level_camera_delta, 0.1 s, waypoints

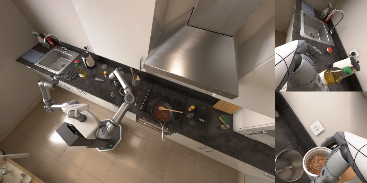R -211 1107 834, 24 94 24, 3 -26 97, 81, tips 10 1 135, 26 97 136, 8 98 136, -11 96 131. L -858 1039 759, 56 37 74, 83 -32 -46, 104, tips 9 10 133, 25 -112 135, 6 -113 135, -11 -113 131. Base. Camera 1338, 2 89 46, 100 -2 0

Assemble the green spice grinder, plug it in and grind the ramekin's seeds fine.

R489503499505500463485t493532499i498482500m500489499r500500500 L500500500500500500500 B500501500
